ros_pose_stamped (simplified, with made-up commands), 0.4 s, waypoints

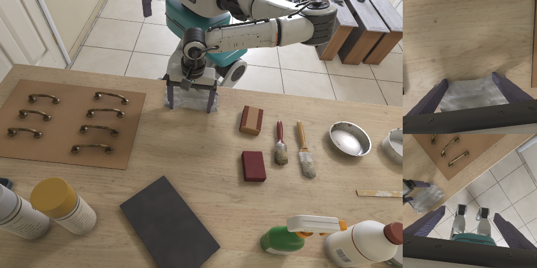R 365 69 251, 0 0 -100, 0 -100 0, 128. L 359 345 14, -2 -2 -100, 71 -71 0, 116. Camera 728 748 666, -41 -37 -83, -75 65 8
right_pose: {position: {x: 0.3651, y: 0.0690, z: 0.2507}, orientation: {x: -1.000, y: 0.000, z: -0.001, w: 0.001}}
right_gripper: {position: 0.1280}
left_pose: {position: {x: 0.3586, y: 0.3455, z: 0.0136}, orientation: {x: 0.924, y: 0.382, z: -0.015, w: 0.006}}
left_gripper: {position: 0.1159}

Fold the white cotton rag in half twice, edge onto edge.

right_pose: {position: {x: 0.3659, y: 0.0698, z: 0.2501}, orientation: {x: -1.000, y: 0.000, z: 0.000, w: 0.000}}
left_pose: {position: {x: 0.3984, y: 0.3874, z: 0.0086}, orientation: {x: 0.924, y: 0.382, z: 0.000, w: -0.001}}
